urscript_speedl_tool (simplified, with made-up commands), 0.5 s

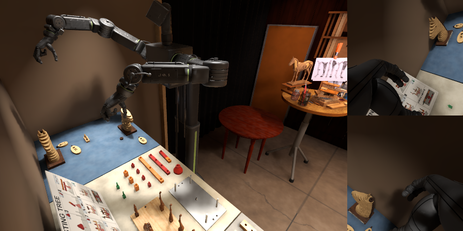R -670 218 969, 5 100 -5, -72 0 -69, 59, tips 12 3 104, 20 75 105, 5 75 105, -8 34 56, -18 32 50. L -239 370 624, 0 100 0, 98 0 21, 53, tips 12 -7 105, 20 -72 105, 5 -72 105, -8 -33 55, -18 -33 50. Base. Camera 789, -1 51 86, 100 2 0

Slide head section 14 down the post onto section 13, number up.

right: speedl(in_tool([0.002, -0.002, -0.001, 0.00, 0.00, 0.00]), a=5)
right: rq_move(68)
right: set_thumb([0.000, 0.000, 0.000])
right: set_index([0.000, 0.000, 0.000])
right: set_middle([0.000, 0.000, 0.000])
right: set_ring([0.000, 0.000, 0.000])
right: set_little([0.000, 0.000, 0.000])
left: speedl(in_tool([-0.001, 0.003, 0.000, 0.00, 0.00, 0.00]), a=5)
left: rq_move(89)
left: set_thumb([0.000, 0.000, 0.000])
left: set_index([0.000, 0.000, 0.000])
left: set_middle([0.000, 0.000, 0.000])
left: set_ring([0.000, 0.000, 0.000])
left: set_little([0.000, 0.000, 0.000])
set_base([0.033, -0.045, 0.194])
